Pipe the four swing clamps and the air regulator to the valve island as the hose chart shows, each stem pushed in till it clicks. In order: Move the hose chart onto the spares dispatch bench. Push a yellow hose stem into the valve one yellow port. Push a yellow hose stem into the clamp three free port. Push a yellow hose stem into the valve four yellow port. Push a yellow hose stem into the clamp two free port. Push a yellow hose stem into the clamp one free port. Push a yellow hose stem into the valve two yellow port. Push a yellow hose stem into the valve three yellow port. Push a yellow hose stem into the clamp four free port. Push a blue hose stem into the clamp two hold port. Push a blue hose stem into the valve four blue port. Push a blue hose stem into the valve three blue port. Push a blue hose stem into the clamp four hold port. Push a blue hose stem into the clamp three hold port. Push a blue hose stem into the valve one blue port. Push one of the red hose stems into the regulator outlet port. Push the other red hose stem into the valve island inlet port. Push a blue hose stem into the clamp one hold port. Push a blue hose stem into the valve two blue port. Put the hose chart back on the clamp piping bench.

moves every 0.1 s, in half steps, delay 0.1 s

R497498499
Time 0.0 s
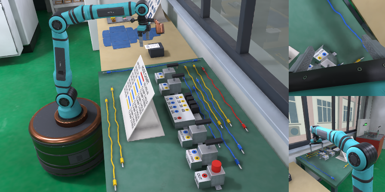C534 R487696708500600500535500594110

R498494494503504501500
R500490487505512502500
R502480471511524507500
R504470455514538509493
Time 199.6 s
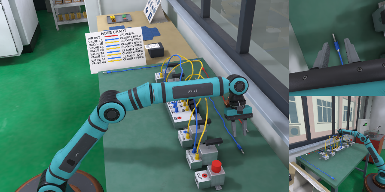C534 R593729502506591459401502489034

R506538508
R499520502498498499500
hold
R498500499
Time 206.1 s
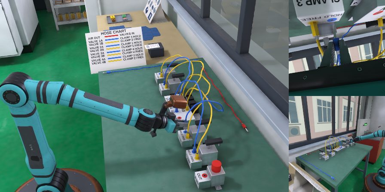C534 R534724525581544538457500590013

hold
hold
hold
R498498502
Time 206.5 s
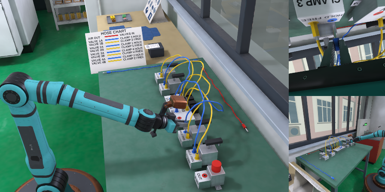C534 R534724525581544538457500590013

hold
hold
hold
hold
hold
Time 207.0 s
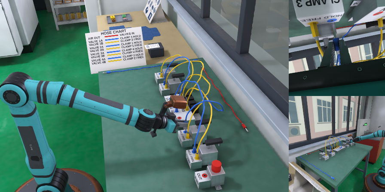C534 R534724525581544538457500590013

R498502500
R498510500
R498518500
R498522500
hold
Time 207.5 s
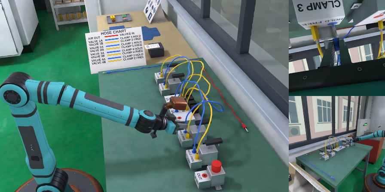C534 R534727525581544538457500590013

R498506500
hold
hold
hold
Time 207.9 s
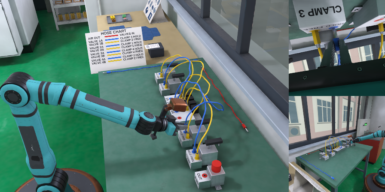C534 R534728525581544538457500590013

R500512500
R500526500
R500538500
R498546500
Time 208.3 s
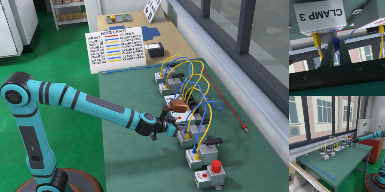C534 R534730525581544538457500590013

R498548502
R500554502
R500542502
R500536502
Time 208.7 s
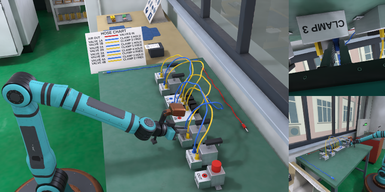C534 R534734525583541539457501590013

R500522502
R500508502
R500500502
R500494502
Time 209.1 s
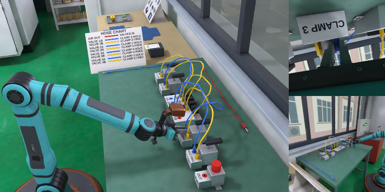C534 R534734525582542539457500590013

R498492502
hold
hold
hold
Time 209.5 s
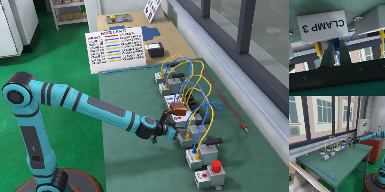C534 R534734525581544538457500590013

R498496500
hold
hold
hold
R498498500
hold
hold
hold
R498498500500500500510
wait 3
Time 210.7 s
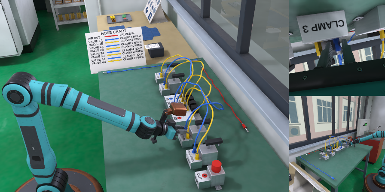C534 R534734525581544538457500590023

hold
R490490496
R481482493
R465464488502500502500
R452446482503500507500
R448424483506500511500
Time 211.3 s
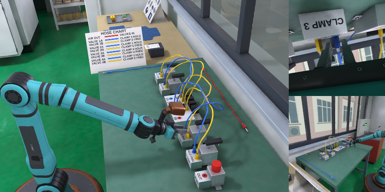C534 R532732524581544538457500590023

R455404490507500517500
R474390508510500524500
R498384522511502530500
R524384535512506535500
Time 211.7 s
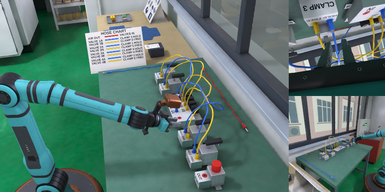C534 R525715523576551541457491590023

R544388547512510537500
R563396556511514541500
R579406563509518542503
R591418569508522544500
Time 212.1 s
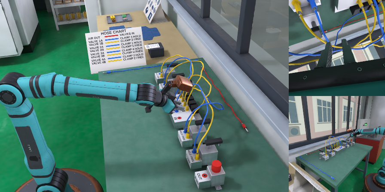C534 R531699530567562541464478591023

R600430576507524545503
R606444582509528545500
R609456586510532546500
R611472591512534546500
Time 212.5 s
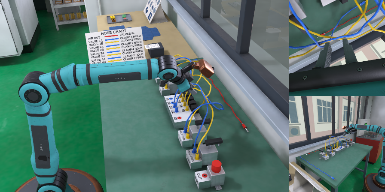C534 R548686542553577536484467593027

R610484595515536547503
R605502600516538548500
R600516601517540548500
R589530605518542547500
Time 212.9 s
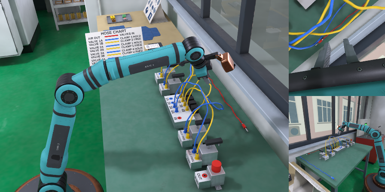C534 R567683558537587533514460591030

R579542606518544547504
R564556608518546549500
R548570608518548549500
R529582609516550549500
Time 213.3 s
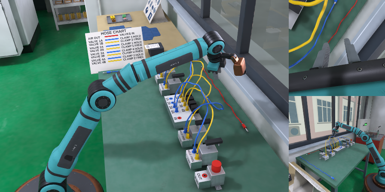C534 R581690576520592534548461579034

R509590605513550549500
R492596601511548551500
R477604593510548550500
R466608584507544546500
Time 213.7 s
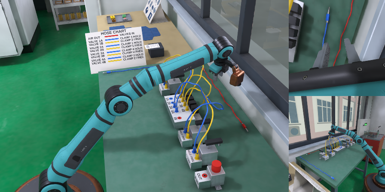C534 R585705594504592538578473557034

R459610574506542542500
R458604559504534534500
R461594542504526525500
R471576525503516515500
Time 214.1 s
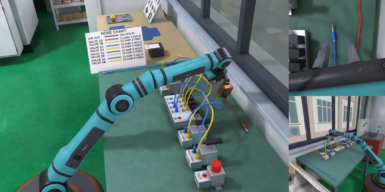C534 R579724607491590542594494534034

R483552512501508507500
R491530505
hold
hold
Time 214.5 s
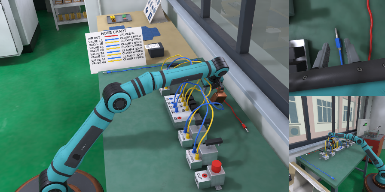C534 R576736611487589544596500527034

hold
hold
hold
hold
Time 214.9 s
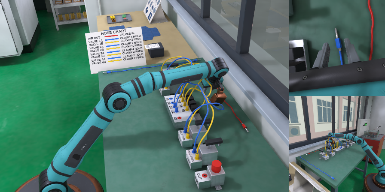C534 R576736611488589544596500528034

hold
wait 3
R496502498500500500491
R496510498500498500500
R498522499500496500500
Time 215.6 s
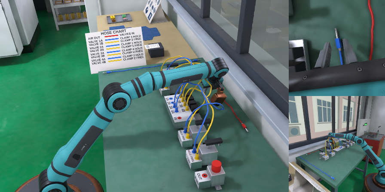C534 R576736611487589544596500528025

R498534499500496500500
R498542499500496500500
R497542501
R497534501
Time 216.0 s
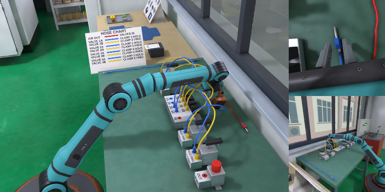C534 R576742611486589543595500530025

R498524499
R496512498
hold
hold
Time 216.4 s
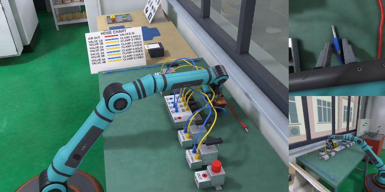C534 R576747611486589543595500530025

hold
R498496499500500500475
hold
hold
hold
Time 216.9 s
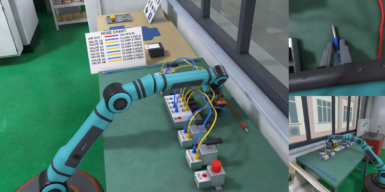C534 R576747611486589543595500530013

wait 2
R499484497
R504468497501500498500
R514438494504500495500
R528410489508500493500
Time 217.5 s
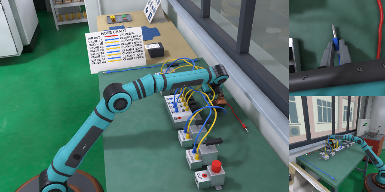C534 R576745611486589543595500530013

R543384481511498486500
R553368474512498479500
R553356470512496470500
R544348470512494463500
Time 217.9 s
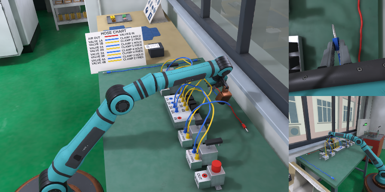C534 R583728608492588548595492531013

R527340469507490459500
R508340468501486455500
R484342471492484455500
R461346476483482456500
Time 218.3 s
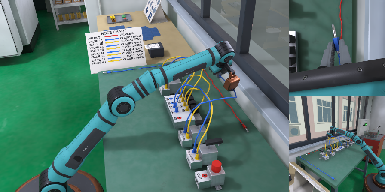C534 R589700603510585551587467537013

R439354482476480458500
R422364485471478460500
R404378486466478461500
R389392490462478461500
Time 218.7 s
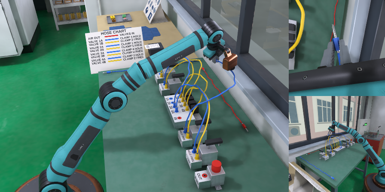C534 R581679600524587543574455549013

R377414490457478461500
R368436492453476459500
R369466491453476460500
R369494492453476459500
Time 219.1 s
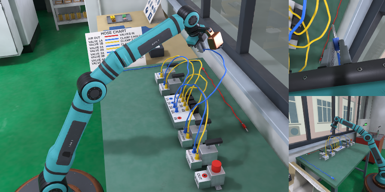C534 R562663599540588527555454569013

R374526492454476457500
R379552492453476458500
R390576495454474458500
R399594496457472458500
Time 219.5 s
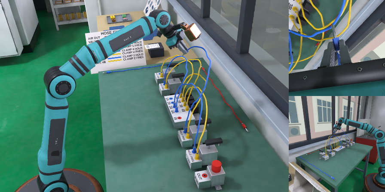C534 R541666598559580510534465587013

R413610498460470458500
R427620499464468460500
R444630501469468461500
R461638503474466463500
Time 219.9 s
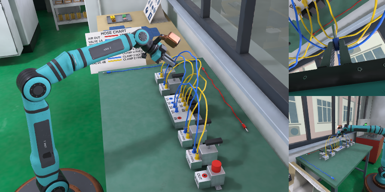C534 R526683597576565503512482598013

R478640505479468467500
R491636504483472474500
R499622504488478482500
R505604503492484489500
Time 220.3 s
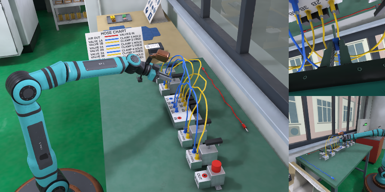C534 R521707598587549510491496600013

R504576501497490492500
R502550500
R500526500
hold
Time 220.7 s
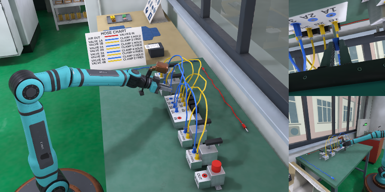C534 R522722599588544515484500599013

hold
hold
hold
hold
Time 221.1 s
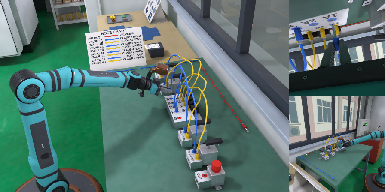C534 R522724599589544515484500599013

R496502498
R496510498
R498518498
R498520500498500500500
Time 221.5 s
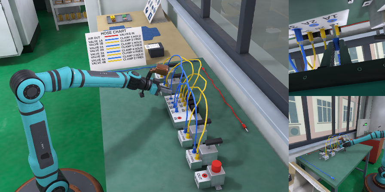C534 R522724599589544515484500599013

R498516500
hold
R498500498500500500500
hold
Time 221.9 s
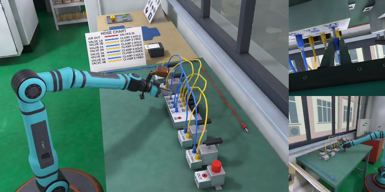C534 R522728599588544514484500599013

hold
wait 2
R498496496
hold
hold
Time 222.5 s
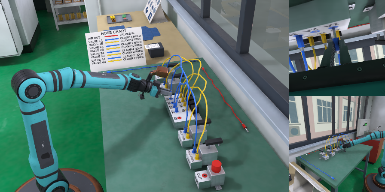C534 R522728599588545515483500599013

R498510496
R498524496
R498538496
R498546498
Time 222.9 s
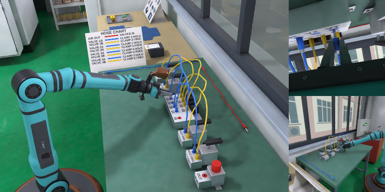C534 R522729599589543515483499599013

R498554498
R498556498
R500558498
R500548498
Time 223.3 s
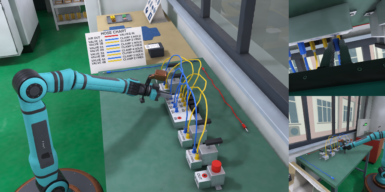C534 R522733599590540515483500599013

R500518496
R500504496
R500494496
R500488496
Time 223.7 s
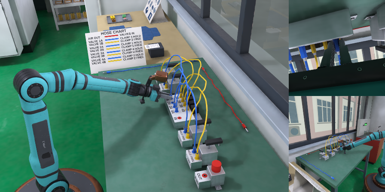C534 R522734599589543515483500599013

hold
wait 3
R496496498500500500500
hold
hold
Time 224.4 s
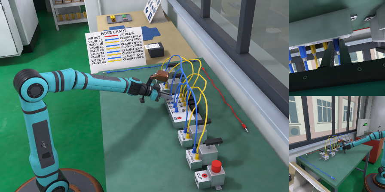C534 R522734599588545515483500599013

hold
R498496498
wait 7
R498496498500500500510
hold
hold
R498498500
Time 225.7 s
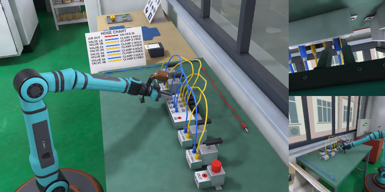C534 R522734599588545515483500599023

R496498500
R488488497
R475474493500502498500
R457452489
R444430484500504500500
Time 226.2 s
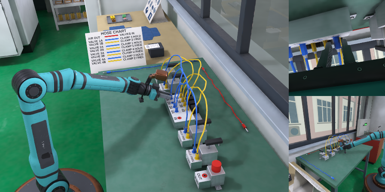C534 R519731598588545514484500599023

R442402482500506502500
R450378482500510504500
R469358482499512506500
R489348481499512506500
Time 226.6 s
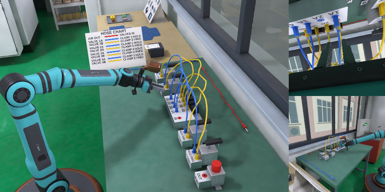C534 R511716596588546511488500599023

R509342480497514509500
R525342479498514511500
R544348477499514515500
R562356472499514516500
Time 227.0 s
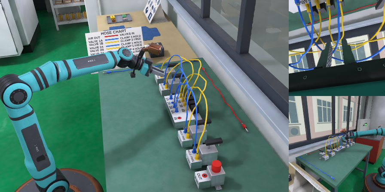C534 R514690592586551503496501600023

R581370469501512520500
R598388465501508522497
R616416461501504527500
R631442455501502529500
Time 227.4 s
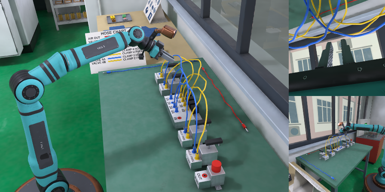C534 R530667587577563498502500600020

R641472453503498528500
R647498452505496528500
R646520450505492528500
R645538451506490525497
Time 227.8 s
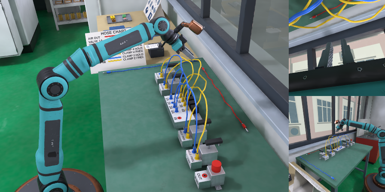C534 R555665579565576501500498600020

R643552451505488524500
R640560451506488521500
R637570453505486518500
R633578453504486516500
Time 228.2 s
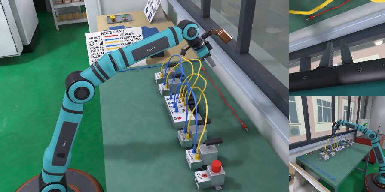C534 R577674572555583507494495600017

R626586454501486512500
R621594454501488508500
R612602453500490500500
R601612456500492494500
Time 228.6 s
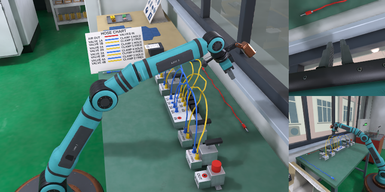C534 R599689564548587512486494599017

R582622459498494486500
R562632466496496482500
R538636472496500478500
R518636478496502478500
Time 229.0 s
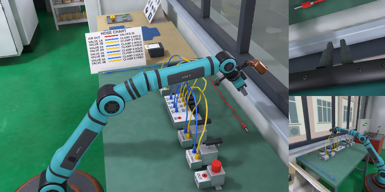C534 R614714557555583513483497598017

R502622486498502480500
R494604492498502484500
R492578496
R494552498498500494500
